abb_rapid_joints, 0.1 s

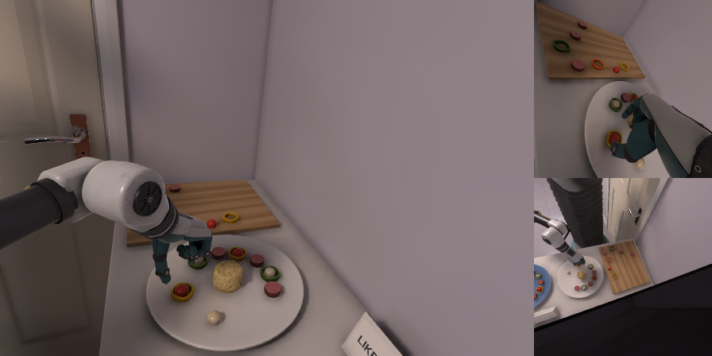R joints -9 49 109 45 -57 5, 422 -406 59, 0 0 -100, 98 18 0, 32, tips 15 15 124, 15 79 125, 7 43 74, -10 40 66, -22 39 60. Torso joints 438. Base. Camera 157 -765 432, 75 53 -39, 61 -79 11
MoveAbsJ [-8.7,48.6,109.4,44.6,-57.2,4.8], vmax, fine, tool0;
g_MoveTo 31.7;
Set_thumb [14.7,14.7,124.0];
Set_index [14.8,79.4,125.3];
Set_middle [6.6,43.4,73.9];
Set_ring [-10.1,40.0,66.1];
Set_little [-21.6,39.3,59.8];
Set_torso [438.1];
Set_base [0.0,0.0,0.0];

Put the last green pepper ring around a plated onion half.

MoveAbsJ [-2.3,40.3,112.9,42.1,-67.8,-0.7], vmax, fine, tool0;
g_MoveTo 34.3;
Set_thumb [14.8,12.7,124.0];
Set_index [14.8,81.2,125.3];
Set_middle [6.6,43.5,73.4];
Set_ring [-10.1,39.9,66.1];
Set_little [-21.1,38.5,59.0];
Set_base [-0.1,0.0,0.0];
